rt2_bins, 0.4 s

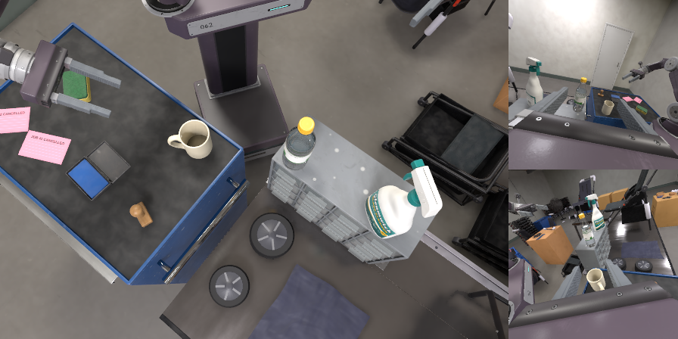R 392 -363 1249, 43 79 -43, 86 -50 -6, 56. L 401 223 1339, 45 -87 -21, -88 -47 2, 110. Camera 820 -190 1917, -28 9 -96, 29 96 1

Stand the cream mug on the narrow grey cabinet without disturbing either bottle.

0 135 126 61 99 136 157 125 128 128 128 128 128 128 0
